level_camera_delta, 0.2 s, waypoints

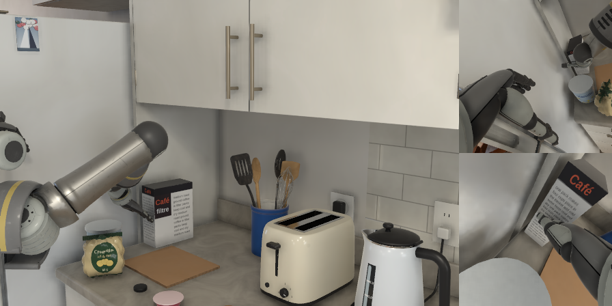R -336 503 1499, -22 97 5, 63 10 77, 24, tips 47 87 62, 22 121 81, 4 127 87, -15 122 82, -33 104 72. L -569 226 1262, 17 97 18, -16 21 -97, 81, tips 13 10 103, 18 -89 104, 3 -90 105, -11 -90 102, -24 -88 86. Camera 596, 0 17 99, 100 0 0

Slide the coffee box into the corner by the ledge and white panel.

R539501537500499500501t500500500i500499501m499502499r500500500l499501498 L500500501499499501500
